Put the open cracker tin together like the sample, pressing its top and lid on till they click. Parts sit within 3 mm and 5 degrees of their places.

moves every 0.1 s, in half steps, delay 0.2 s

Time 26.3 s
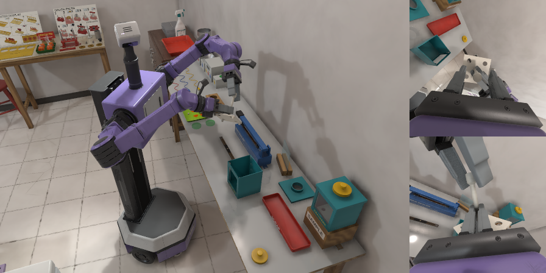C539 R523675509589540522543443430008e414667441 L526665518502556417462424448052e496656640

L498500499500500500460
L498500499500500500460
L500498500500500500460
hold
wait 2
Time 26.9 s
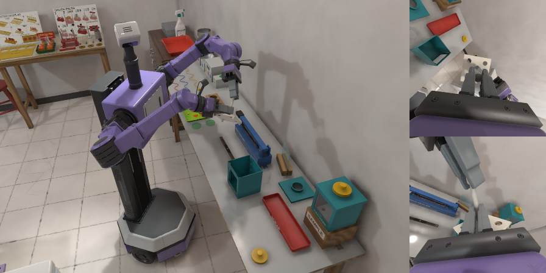C539 R523675509589540522543443430009e413667441 L526665518502556417462424448017e496655639

hold
hold
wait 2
R500502500498500499523
hold
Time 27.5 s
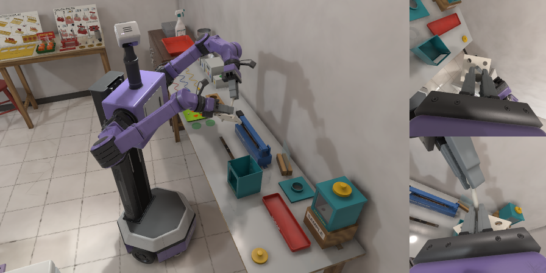C539 R523675509589540522542443430009e413667441 L526665518502556417462424447017e496655639

R500500500
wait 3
R482490496 L505502502
R464482493 L512506503
R438470486 L519510506
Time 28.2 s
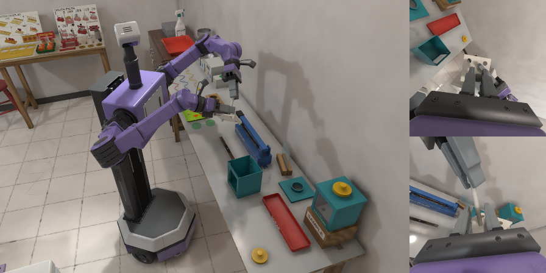C539 R523675509589539521542442430032e413667441 L526665518502556417462424448017e496655639

R425466482 L524510506
R416462478 L527512508
R417464479499502502500 L527514503
R441478476500508504500 L522524490
